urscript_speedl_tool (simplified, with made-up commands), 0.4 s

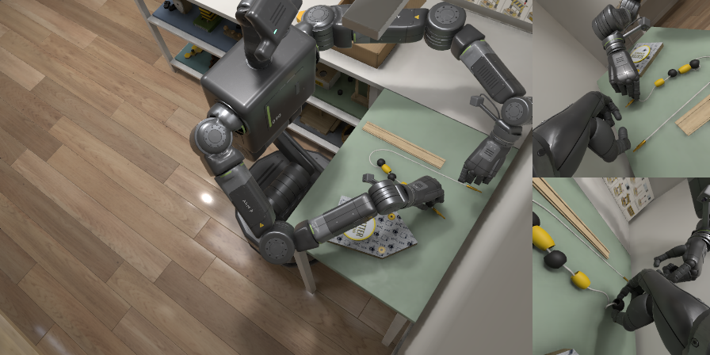R 267 1249 508, 36 92 -16, 74 -18 65, 11, tips 15 28 124, 16 62 126, 7 45 62, -10 43 56, -22 42 51. L 368 1178 551, 0 100 0, 71 0 71, 5, tips 18 -32 107, 18 -62 108, 6 -43 74, -10 -40 66, -22 -39 60. Base. Camera 1283, -14 89 44, 99 16 0

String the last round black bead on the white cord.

right: speedl(in_tool([0.076, -0.008, 0.004, 0.25, -0.56, -0.27]), a=5)
right: rq_move(255)
right: set_thumb([0.000, 0.000, 0.000])
right: set_index([0.000, 0.000, 0.000])
right: set_middle([0.000, 0.000, 0.000])
right: set_ring([0.000, 0.000, 0.000])
right: set_little([0.000, 0.000, 0.000])
left: speedl(in_tool([0.000, 0.000, 0.000, 0.00, 0.00, 0.00]), a=5)
left: rq_move(242)
left: set_thumb([0.000, 0.000, 0.000])
left: set_index([0.000, 0.000, 0.000])
left: set_middle([0.000, 0.000, 0.000])
left: set_ring([0.000, 0.000, 0.000])
left: set_little([0.000, 0.000, 0.000])
set_base([0.000, 0.000, 0.000])
